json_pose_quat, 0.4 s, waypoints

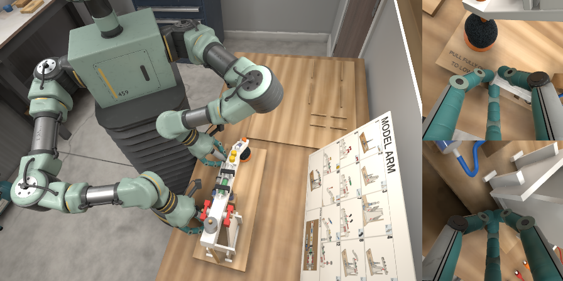R 547 85 36, 28 45 -85, 96 -10 27, 0, tips 0 -5 146, 6 4 147, -5 4 147. L 358 209 54, 23 53 -82, 82 35 46, 10, tips 0 17 146, 5 -3 146, -15 -6 146. Base. Camera 806 132 799, -59 6 -81, 29 95 -13
{"right": {"position": [0.547, 0.085, 0.036], "rotation": [0.066, -0.692, -0.666, -0.269], "gripper": 0.000, "thumb": [0.000, -0.005, 0.146], "index": [0.006, 0.004, 0.147], "middle": [-0.005, 0.004, 0.147]}, "left": {"position": [0.358, 0.209, 0.054], "rotation": [0.037, -0.484, -0.821, -0.300], "gripper": 0.010, "thumb": [0.000, 0.017, 0.146], "index": [0.005, -0.003, 0.146], "middle": [-0.015, -0.006, 0.146]}, "base": [0.000, 0.000, 0.000]}

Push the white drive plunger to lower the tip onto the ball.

{"right": {"position": [0.548, 0.084, 0.030], "rotation": [0.068, -0.694, -0.664, -0.269], "gripper": 0.007, "thumb": [0.000, 0.007, 0.139], "index": [-0.011, -0.006, 0.135], "middle": [0.011, -0.007, 0.135]}, "left": {"rotation": [0.042, -0.481, -0.823, -0.298], "gripper": 0.030, "thumb": [0.000, 0.026, 0.147], "index": [0.018, -0.011, 0.146], "middle": [-0.023, -0.013, 0.146]}}
